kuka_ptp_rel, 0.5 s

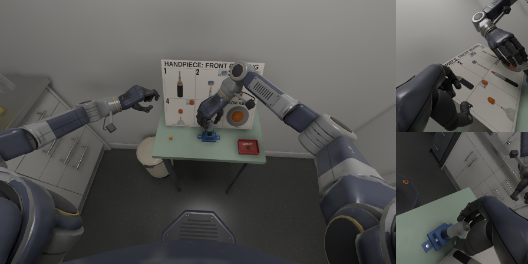R joints 18 63 -73 57 95 -84 -86, 499 -31 115, 0 -1 -100, -47 88 -1, 30, tips 15 24 124, 21 69 125, 4 69 125, -12 70 122, -27 72 109. L joints 62 71 -116 66 9 50 56, 560 202 162, 37 -60 -70, -37 60 -71, 16, tips 17 -25 107, 17 -69 108, 6 -44 74, -10 -40 66, -21 -39 60. Torso joints 696. Base. Head 3 58. Camera 103 4 692, 52 2 -85, 5 -100 0

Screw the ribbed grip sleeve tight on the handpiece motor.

R: PTP_REL {A1 -14.59, A2 6.37, A3 -1.70, A4 -20.00, A5 1.75, A6 -15.95, A7 -32.62}
R: GRIP(20.5)
R: SET_thumb({thumb_x 0.6, thumb_y 4.6, thumb_z -0.1})
R: SET_index({index_x 0.0, index_y -5.4, index_z -0.1})
R: SET_middle({middle_x 0.0, middle_y -4.9, middle_z 0.0})
R: SET_ring({ring_x 0.0, ring_y -6.0, ring_z 0.0})
R: SET_little({little_x -0.1, little_y -5.0, little_z 0.0})
L: PTP_REL {A1 0.04, A2 0.02, A3 0.00, A4 0.26, A5 -0.02, A6 -0.24, A7 -0.06}
L: GRIP(16.2)
